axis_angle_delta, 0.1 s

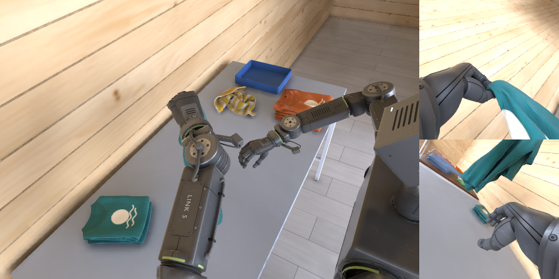R 473 -218 163, 29 41 -87, 50 71 50, 40, tips 12 13 105, 18 65 105, 3 66 105, -11 66 103, -23 68 92. L 552 4 551, 63 -53 -57, -44 37 -82, 1, tips 13 -31 105, 17 -45 106, 4 -43 106, -10 -39 103, -23 -40 92. Base. Camera 191 466 981, 40 -61 -68, -86 -51 -5

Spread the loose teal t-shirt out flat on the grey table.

right position: 0.0 -0.1 0.0; gripper: 4.0; thumb: 0.0 0.0 0.0; index: 0.0 0.0 0.0; middle: 0.0 0.0 0.0; ring: 0.0 0.0 0.0; little: 0.0 0.0 0.0
left position: 0.0 -0.1 0.0; rotation: -0.98 -0.20 -0.05 0.1; gripper: 0.0; thumb: 0.5 -3.5 -1.9; index: -0.2 2.2 -1.0; middle: 0.0 1.1 -0.6; ring: 0.0 0.0 0.0; little: 0.0 0.0 0.0
base: 1.2 -5.2 0.0
